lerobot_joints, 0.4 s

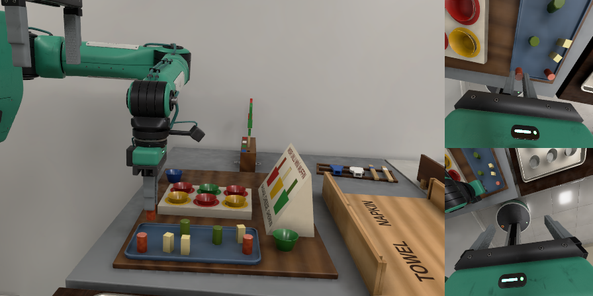R joints 116 44 -84 117 -62 103 -103, 444 -171 366, 0 0 -100, 0 -100 0, 110. L joints 89 21 -97 102 87 -82 92, 526 10 80, 0 -1 -100, 17 -99 1, 18. Torso joints 650. Base. Camera 786 -683 386, -16 95 -25, 98 18 4
{"right_j1.pos": 116.4, "right_j2.pos": 44.3, "right_j3.pos": -83.9, "right_j4.pos": 116.6, "right_j5.pos": -61.6, "right_j6.pos": 102.6, "right_j7.pos": -103.4, "right_grip.pos": 100, "left_j1.pos": 88.7, "left_j2.pos": 20.7, "left_j3.pos": -97.3, "left_j4.pos": 102.4, "left_j5.pos": 87.2, "left_j6.pos": -82.2, "left_j7.pos": 91.5, "left_grip.pos": 16, "t1.pos": 650.1, "forward.pos": 0.0, "left.pos": 0.0, "turn_left.pos": 0.0}

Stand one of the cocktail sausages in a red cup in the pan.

{"right_j1.pos": 116.5, "right_j2.pos": 44.2, "right_j3.pos": -83.9, "right_j4.pos": 116.4, "right_j5.pos": -61.5, "right_j6.pos": 102.7, "right_j7.pos": -103.4, "right_grip.pos": 100, "left_j1.pos": 91.7, "left_j2.pos": 28.3, "left_j3.pos": -96.8, "left_j4.pos": 100.6, "left_j5.pos": 90.6, "left_j6.pos": -83.5, "left_j7.pos": 81.8, "left_grip.pos": 14, "t1.pos": 648.6, "forward.pos": 0.0, "left.pos": 0.0, "turn_left.pos": 0.0}
